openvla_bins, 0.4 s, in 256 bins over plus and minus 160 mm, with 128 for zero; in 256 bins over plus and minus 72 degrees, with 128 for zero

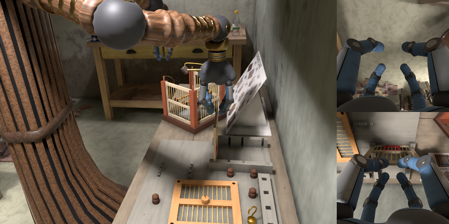R 173 -15 1047, 6 90 44, 82 -30 48, 32, tips 0 -26 178, 26 0 178, 0 26 179, -26 0 179. L -33 -398 2113, 6 89 44, 62 31 -72, 60, tips 0 40 179, 39 0 179, 0 -40 179, -40 0 179. Camera 673, -7 -90 -44

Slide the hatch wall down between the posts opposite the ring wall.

128 133 129 128 128 128 42 128 128 128 128 128 128 128 128 128 128 128 128 128 128 128 128 128 128 79 128 128 128 128 128 128 128 128 128 128 128 128
